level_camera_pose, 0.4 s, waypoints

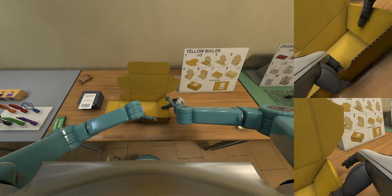R 144 538 334, -44 81 39, 77 12 63, 90, tips 19 -9 124, 21 95 127, 4 98 125. L -34 573 235, 1 96 -27, 0 -27 -96, 0, tips 15 -36 124, 21 -48 123, 5 -49 122. Base. Head 0 55. Camera 593, 0 82 58, 100 0 0
R536634334456581539577512563090t500500500i500500500m500500500 L492643309501596473500473404000t500500500i500500500m500500500 B500500500 E500500

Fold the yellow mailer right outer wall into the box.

R536636332460581543581509558088t496502500i501509498m500492500 L491645309500596471500471404000t504470486i498514492m500506497
